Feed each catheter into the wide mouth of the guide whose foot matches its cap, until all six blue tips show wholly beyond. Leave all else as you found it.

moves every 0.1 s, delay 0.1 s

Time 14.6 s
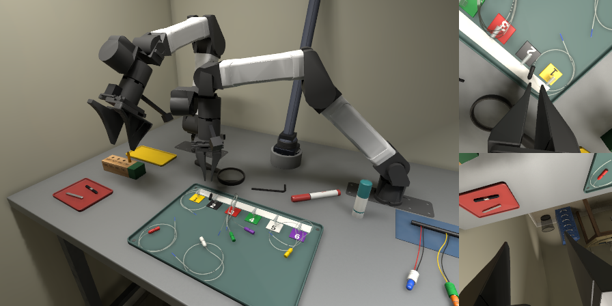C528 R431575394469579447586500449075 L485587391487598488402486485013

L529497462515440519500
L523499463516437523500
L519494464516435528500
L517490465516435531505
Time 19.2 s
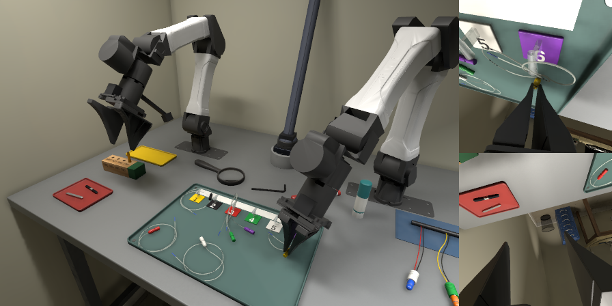C528 R431574394469579447586500449075 L526602342447577464576524440007

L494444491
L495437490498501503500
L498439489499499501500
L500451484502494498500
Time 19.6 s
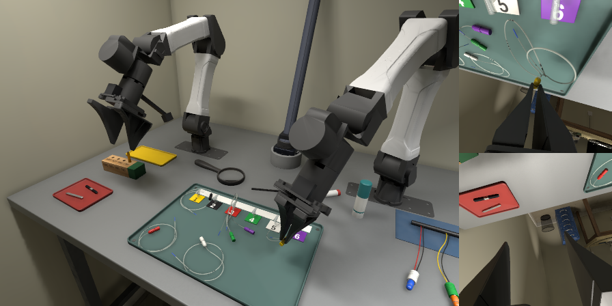C528 R431574394469579447586500449075 L522589338445575463575525439008

L500464477505489495500
L498471469506484494500
L495480464506481494500
L497490467506481493500
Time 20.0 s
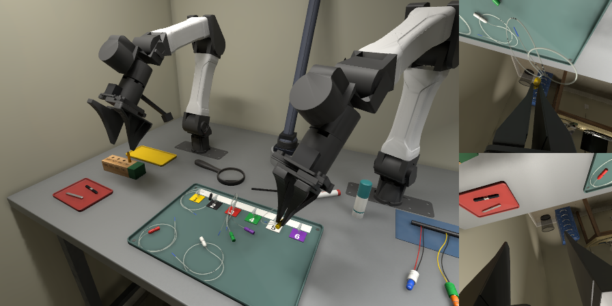C528 R431574394469579447586500449075 L518574331446573459579527444007

L501496474506484494500
L505500483505487494500
hold
L507504495
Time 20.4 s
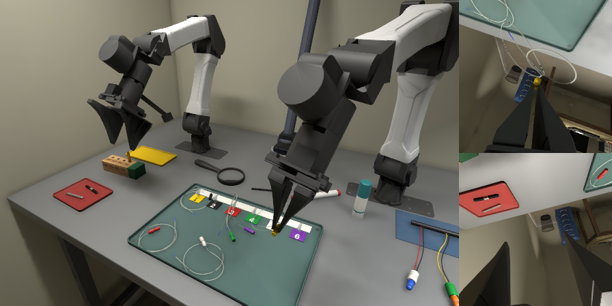C528 R431574394469579447586500449075 L516571324453576455585526455007

hold
hold
hold
L499506496501506496500
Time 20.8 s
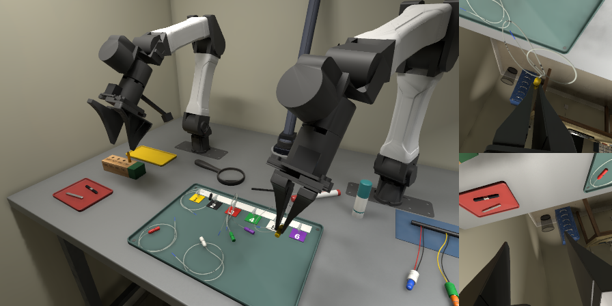C528 R431574394469579447586500449075 L517572324455577455587525457007

L496511496502516494500
L492520494503529491500
L489528494503540490500
L488534495504548490500
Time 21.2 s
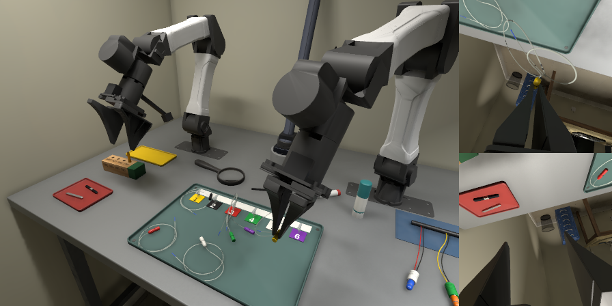C528 R431574394469579447586500449075 L516574322453579460582522448007

L488538498503554492500
L488538499503557496500
L488539500502558501500
L489545499501555505500
